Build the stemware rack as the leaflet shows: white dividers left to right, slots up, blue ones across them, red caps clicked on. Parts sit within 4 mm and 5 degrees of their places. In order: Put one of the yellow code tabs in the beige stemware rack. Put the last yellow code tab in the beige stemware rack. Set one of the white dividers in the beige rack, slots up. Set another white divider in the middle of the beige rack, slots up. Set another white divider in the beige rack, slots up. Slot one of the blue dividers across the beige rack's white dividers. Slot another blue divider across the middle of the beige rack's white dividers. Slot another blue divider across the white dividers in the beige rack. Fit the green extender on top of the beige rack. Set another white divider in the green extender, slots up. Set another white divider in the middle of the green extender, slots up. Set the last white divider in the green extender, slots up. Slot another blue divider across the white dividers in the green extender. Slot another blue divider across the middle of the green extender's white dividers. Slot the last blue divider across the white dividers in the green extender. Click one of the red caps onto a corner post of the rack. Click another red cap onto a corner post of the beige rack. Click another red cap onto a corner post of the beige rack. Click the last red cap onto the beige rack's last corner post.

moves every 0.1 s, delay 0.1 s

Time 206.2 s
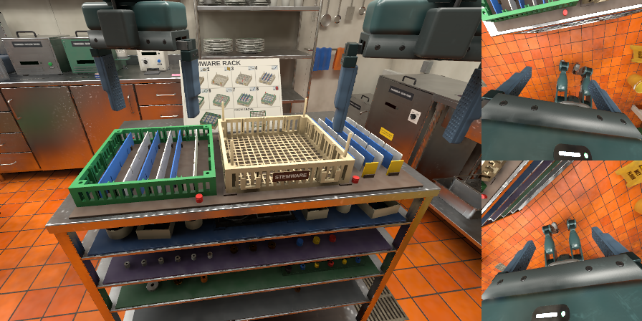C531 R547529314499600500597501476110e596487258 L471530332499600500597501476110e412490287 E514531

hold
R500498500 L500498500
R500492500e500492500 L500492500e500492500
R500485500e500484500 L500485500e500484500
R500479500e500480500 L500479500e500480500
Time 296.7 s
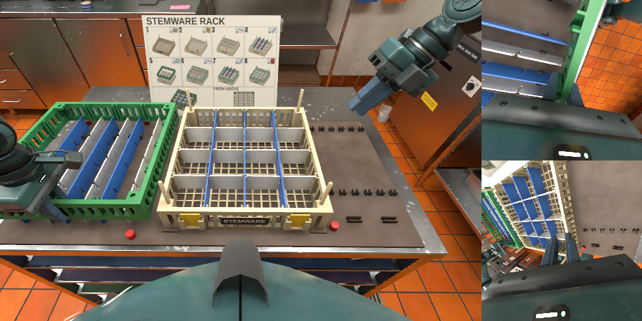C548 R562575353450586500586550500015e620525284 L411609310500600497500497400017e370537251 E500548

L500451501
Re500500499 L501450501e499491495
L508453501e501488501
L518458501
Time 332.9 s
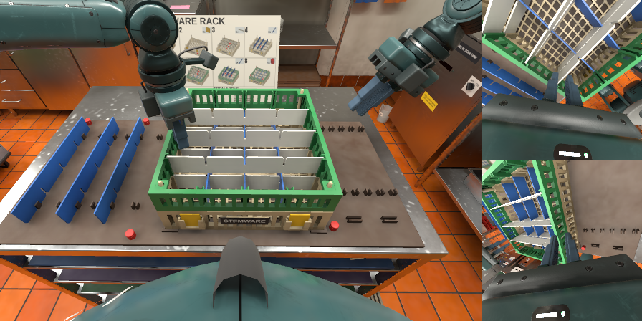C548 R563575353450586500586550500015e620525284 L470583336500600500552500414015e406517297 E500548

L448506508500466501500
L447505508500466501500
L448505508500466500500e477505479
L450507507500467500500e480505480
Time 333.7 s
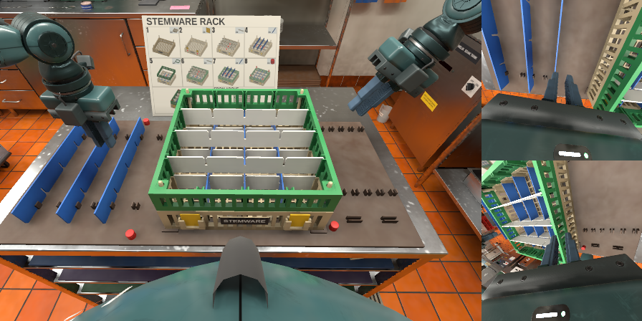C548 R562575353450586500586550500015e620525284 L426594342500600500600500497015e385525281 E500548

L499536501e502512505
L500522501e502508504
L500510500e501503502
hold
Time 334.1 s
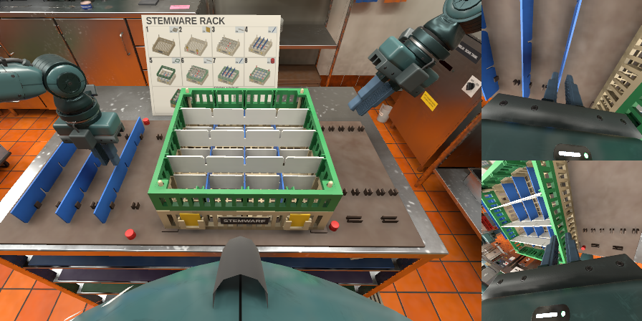C548 R563575353450586500586550500015e620525284 L425607342500600499600500500015e386529283 E500548

hold
hold
L500507500
L500514500
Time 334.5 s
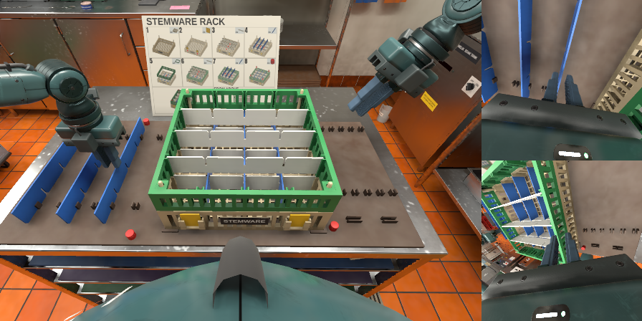C548 R562575353450586500586550500015e620525284 L425608342500600500600500500015e386529283 E500548

L500517500
L500516500
L500510500
hold
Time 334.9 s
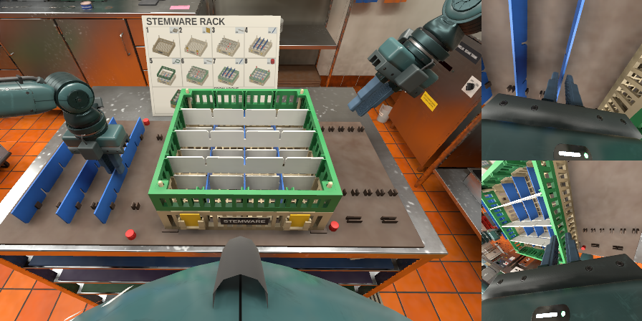C548 R562575353450586500586550500015e620525284 L425615342500600499600500500015e386532284 E500548

hold
L500500500500500500485
hold
hold
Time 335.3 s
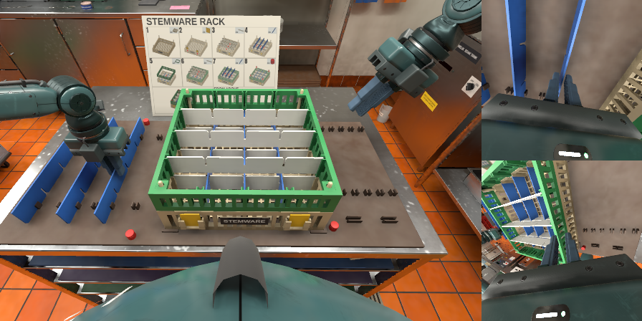C548 R562575353450586500586550500015e620525284 L425616342500600500600500500007e386532284 E500548

hold
hold
hold
L500492500
L500481500
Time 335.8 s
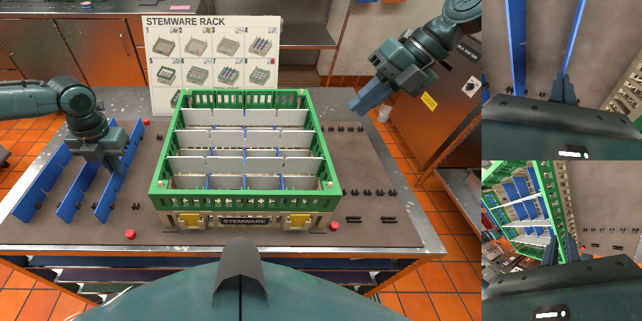C548 R562575353450586500586550500015e620525284 L425616342500600500600500500002e387532284 E500548

L501466500
L502453500e497482493
L507444500e500477495
L514443500500500500500e504478499
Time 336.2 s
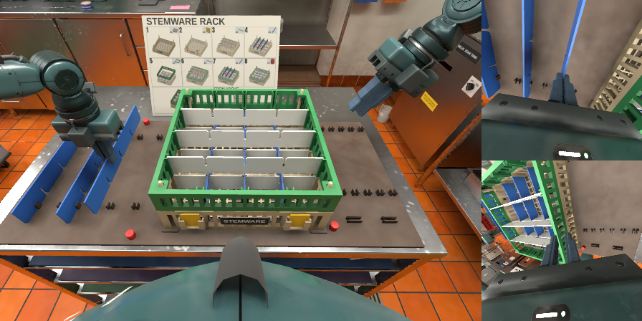C548 R563575353450586500586550500015e620525284 L425601342500600500600500500002e385527282 E500548

L527448500e511478506
L538455500e518478513
L548466500e524481519
L555478500e530484523
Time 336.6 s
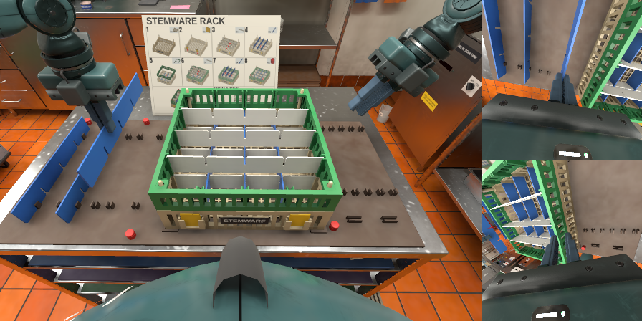C548 R562575353450586500586550500015e620525284 L439576342499600500600501500002e393515286 E500548

L559489500e535488525
L561496501e538491525
L561499500e541494524
L561500500e543496522
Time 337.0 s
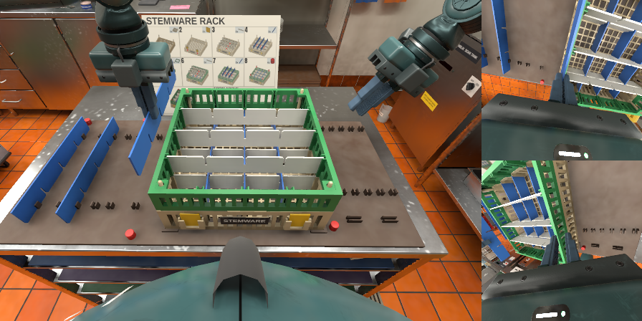C548 R562575353450586500586550500015e620525284 L462572343499600500600501500002e405511295 E500548

L561501500e546497520
L562500500e549498517
L562500500e552501514
L561500500e553502510
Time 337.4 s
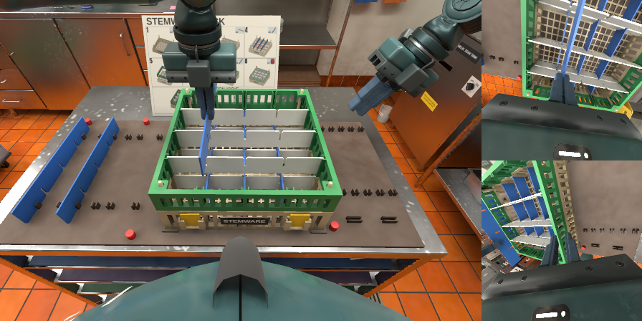C548 R562575353450586500586550500015e620525284 L489572343499600500600501500002e426510304 E500548

L559500500e554504506
L556500500e552506502
L545503500e541507499
L532506500502500499500e529506499
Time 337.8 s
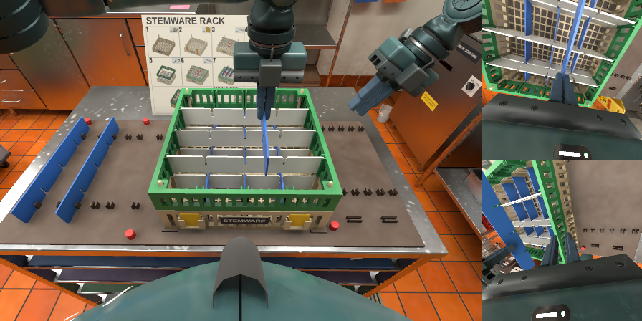C548 R562575353450586500586550500015e620525284 L516572343499600500600501500002e450512307 E500548

L516511500504500499500e513504500
L504514501504500500500
L499510501502500500500
hold
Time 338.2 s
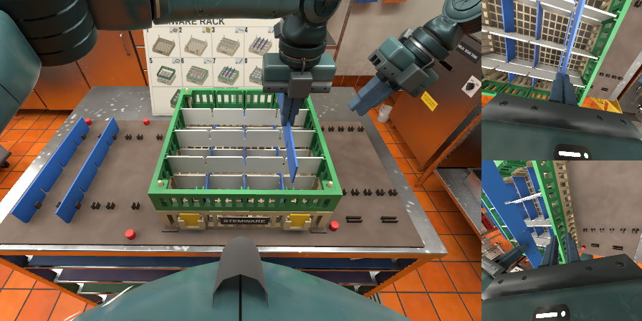C548 R562575353450586500586550500015e620525284 L525576343499600504600501500002e458514307 E500548

L500500500
hold
hold
L500503500
L500506500
